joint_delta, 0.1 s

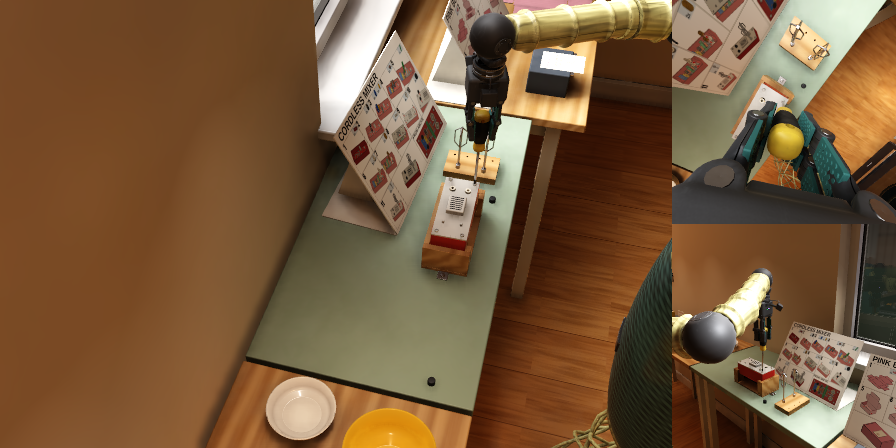R joints 114 74 81 121 -77 -100 113, 578 -389 275, -1 -1 -100, -91 -42 1, 31. Torso joints 627. Base. Camera 286 888 1393, 31 -60 -74, -91 -42 -4

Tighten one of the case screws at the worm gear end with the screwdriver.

R516499478500504502745491 B500500500
